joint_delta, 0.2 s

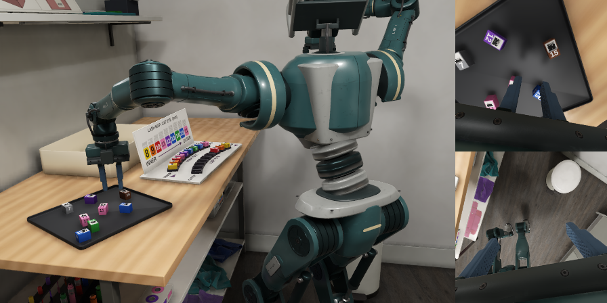R joints -21 137 33 98 -47 88 -150, 416 -296 1136, 0 0 -100, 0 -100 0, 110. L joints 55 114 -74 107 100 -70 -25, 242 571 891, 0 -1 -100, -29 -96 1, 31. Torso joints 355. Base. Camera -886 775 1314, 85 -43 -29, -46 -89 -4

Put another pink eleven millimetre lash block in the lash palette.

L502515464455515524377500 B500500500
